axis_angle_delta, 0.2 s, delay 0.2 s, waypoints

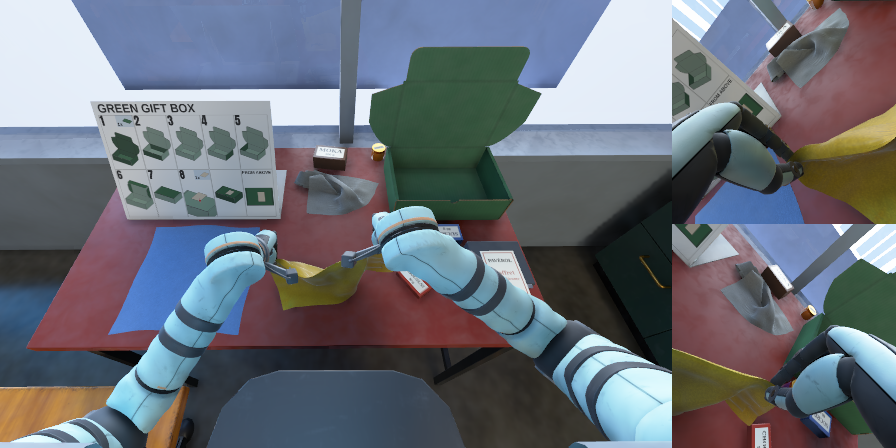R 389 -82 967, 0 0 -100, 100 0 0, 0, tips 13 33 103, 14 46 104, 6 38 52. L 393 132 905, 1 -1 -100, -100 0 -1, 0, tips 13 -34 103, 14 -46 104, 6 -38 52. Base. Head 0 52. Camera 86 0 1464, 58 0 -81, 0 -100 0

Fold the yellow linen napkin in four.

right position: 0.0 0.0 -0.1; rotation: -0.14 -0.84 0.52 0.9; thumb: 0.1 0.7 -0.2; index: 0.1 -0.5 -0.2; middle: 0.0 0.0 0.0
left position: -0.3 2.0 3.8; rotation: 0.09 -1.00 -0.03 0.8; gripper: 0.0; thumb: 0.0 -0.6 -0.2; index: 0.0 0.5 -0.2
base: 0.0 0.0 0.0
head: 0.2 0.3
